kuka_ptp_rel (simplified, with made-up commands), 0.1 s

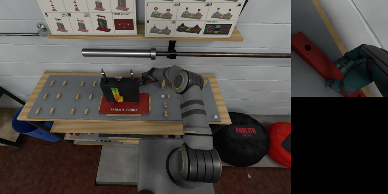R joints 3 72 26 69 -64 11 37, 637 164 24, 0 0 -100, 93 36 1, 23, tips 13 20 104, 18 56 105, 4 56 105. Torso joints 590. Base. Head 0 57. Camera 14 164 787, 54 0 -84, 0 -100 0

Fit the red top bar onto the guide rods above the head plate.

PTP_REL {A1 0.22, A2 -0.77, A3 0.18, A4 0.67, A5 0.15, A6 0.17, A7 -0.05}
GRIP(8.6)
